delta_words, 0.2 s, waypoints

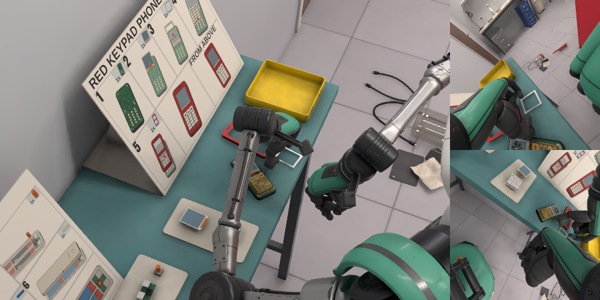R 234 1152 755, 25 96 -12, -86 28 42, 0, tips 21 44 80, 17 48 125, 6 44 74, -10 40 66, -22 38 60. L 144 1150 901, 0 100 -2, -56 -1 -83, 24, tips 16 -20 107, 17 -73 108, 6 -44 64, -10 -42 57, -22 -41 52. Base. Camera 1164, 2 78 62, 100 -2 0

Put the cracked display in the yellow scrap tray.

R right 0t500500500i499500500m500500500r500500500l500500500 L left 24 up 4 near 7 cw 9t500499500i500500500m500500506r500501503l501502505 B500500500
